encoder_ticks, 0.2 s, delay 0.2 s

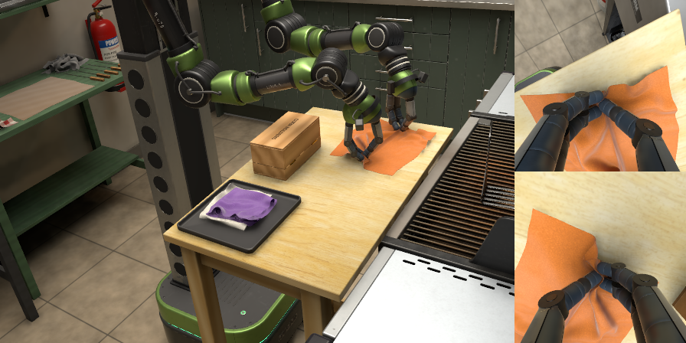R joints -13 11 93 8 -65 168, 588 -93 18, 0 0 -100, -91 -40 0, 0, tips 0 -7 146, 12 5 147, -12 4 147. L joints -12 17 85 14 -64 158, 623 83 18, 1 0 -100, 85 -52 1, 0, tips 0 7 146, 12 -5 147, -12 -4 147. Torso joints 758. Base. Camera 1063 -1187 687, -51 70 -51, 84 53 -11
1905,2177,3104,2141,1311,3959,0,0,-7,146,12,5,147,-12,4,147,1914,2243,3013,2208,1322,3851,0,0,7,146,12,-5,147,-12,-4,147,758,0,0,2048

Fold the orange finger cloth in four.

1908,2192,3133,2145,1271,3956,0,0,11,136,12,-8,140,-12,-11,140,1912,2250,3050,2198,1281,3872,0,0,-12,136,12,9,140,-12,10,141,758,0,0,2048
